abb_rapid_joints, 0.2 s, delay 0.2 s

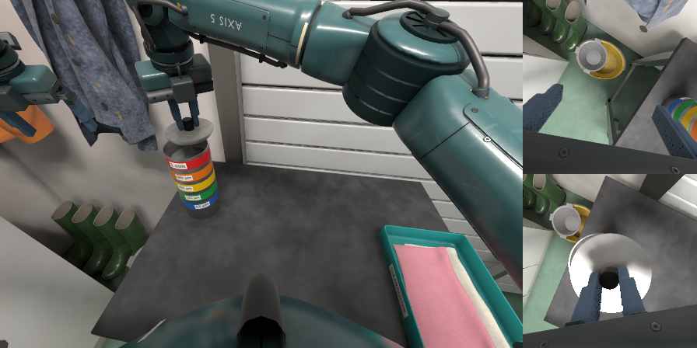R joints 108 -13 -85 54 -85 90 -141, 498 155 281, 21 11 -97, 49 -87 1, 21. L joints 109 68 -90 90 -91 96 -149, 496 427 269, 24 5 -97, 18 -98 -1, 110. Torso joints 399. Base. Head 0 43. Camera 112 1 492, 73 0 -68, 0 -100 0
T_ROB_R: MoveAbsJ [107.6,-13.5,-85.5,54.0,-85.3,89.9,-141.1], vmax, fine, tool0;
T_ROB_R: g_MoveTo 21.1;
T_ROB_L: MoveAbsJ [109.0,68.2,-90.0,90.0,-90.7,96.1,-148.6], vmax, fine, tool0;
T_ROB_L: g_MoveTo 110.0;
Set_torso [399.1];
Set_base [0.0,0.0,0.0];
Set_head [0.0,43.1];

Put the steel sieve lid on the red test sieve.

T_ROB_R: MoveAbsJ [107.8,-18.0,-85.5,47.9,-85.7,89.2,-143.1], vmax, fine, tool0;
T_ROB_R: g_MoveTo 0.1;
T_ROB_L: MoveAbsJ [109.0,68.2,-90.0,90.1,-90.7,96.0,-148.6], vmax, fine, tool0;
Set_base [-0.1,-0.1,0.0];
Set_head [-0.1,43.0];
